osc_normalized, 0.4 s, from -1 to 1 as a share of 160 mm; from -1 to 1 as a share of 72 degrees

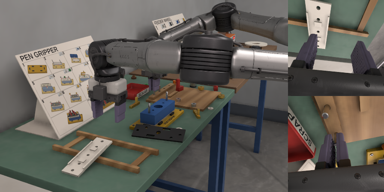R 593 -343 57, 0 0 -100, -92 39 0, 7. L 644 188 138, 0 0 -100, -95 31 1, 62. Base. Camera 379 1118 518, 16 -93 -32, -99 -17 0

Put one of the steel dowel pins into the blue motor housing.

[0.000, 0.003, 0.101, 0.000, 0.000, 0.000, 1.00, 0.000, 0.000, 0.000, 0.000, 0.000, 0.000, -0.32, 0.000, 0.000, 0.000]
